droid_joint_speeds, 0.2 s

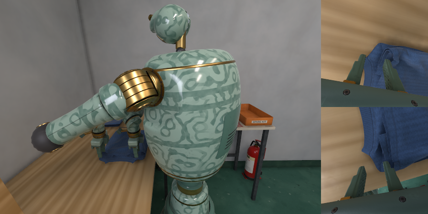R joints 78 -6 -113 96 -142 96 44, 297 60 863, 9 -12 -99, 60 -79 15, 35. L joints 62 40 -84 100 -151 86 76, 461 178 862, 17 -4 -98, 60 -79 14, 36. Torso joints 389. Base. Camera -280 525 1357, 61 -73 -31, -77 -63 -4

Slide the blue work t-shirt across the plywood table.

[0.10, 0.09, 0.11, 0.14, 0.09, 0.02, -0.04, 0.67, 0.15, -0.02, -0.02, 0.03, 0.06, 0.21, -0.07, 0.66, 0.000, 0.000, 0.000, 0.00]
